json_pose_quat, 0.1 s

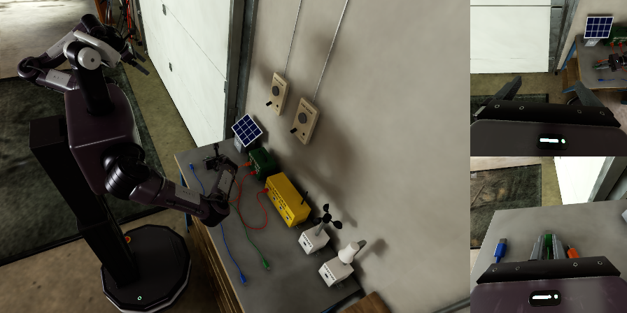R 461 133 858, 0 81 -59, 100 1 0, 15. L 272 504 1232, 63 -3 -77, -10 -99 -4, 110. Base. Camera 99 -764 1909, 34 60 -73, 90 -43 7
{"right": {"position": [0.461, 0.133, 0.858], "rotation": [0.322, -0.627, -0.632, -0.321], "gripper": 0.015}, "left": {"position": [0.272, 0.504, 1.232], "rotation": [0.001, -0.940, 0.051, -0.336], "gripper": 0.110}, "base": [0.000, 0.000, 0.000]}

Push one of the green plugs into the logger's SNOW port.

{"right": {"position": [0.462, 0.133, 0.860], "rotation": [0.321, -0.630, -0.630, -0.322], "gripper": 0.000}, "left": {"rotation": [0.001, -0.941, 0.051, -0.335]}}
